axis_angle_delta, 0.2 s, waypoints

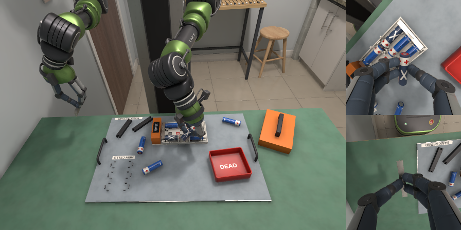R 414 -241 150, 0 9 -100, -1 100 9, 0, tips 0 -8 145, 12 6 146, -12 7 146. L 483 133 76, -26 2 -97, 71 68 -18, 12, tips 0 15 144, 12 -14 146, -12 -13 146. Base. Camera 923 120 574, -71 -6 -70, -3 100 -6

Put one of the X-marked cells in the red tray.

right position: 0.0 0.0 0.0; rotation: -0.87 -0.46 0.18 0.3; thumb: 0.0 0.6 -0.2; index: 0.0 -0.5 -0.2; middle: 0.0 -0.5 -0.2
left position: 6.6 6.9 0.0; rotation: -0.12 -0.21 0.97 40.8; gripper: 0.0; thumb: 0.0 -1.3 -0.5; index: 0.0 1.1 -0.4; middle: 0.0 1.1 -0.4
base: -0.1 -0.1 0.0
